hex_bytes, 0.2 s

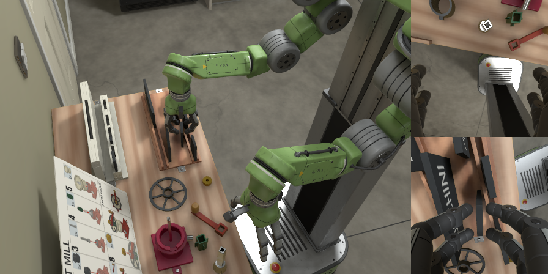R -53 1050 823, 0 100 0, 100 0 5, 15, tips 18 -15 147, 18 16 147, -18 16 147, -18 -16 147. L 138 924 424, 0 100 0, -43 0 90, 126, tips 18 74 147, 18 -74 147, -18 -74 147, -18 74 147. Base. Camera 2009, 2 80 60, 100 -2 0

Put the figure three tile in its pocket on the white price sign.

8027FF850800800800F2D80082A8008007DC8018007DC801800824801800800800800800800000800800800800800800800800800800800800800800800
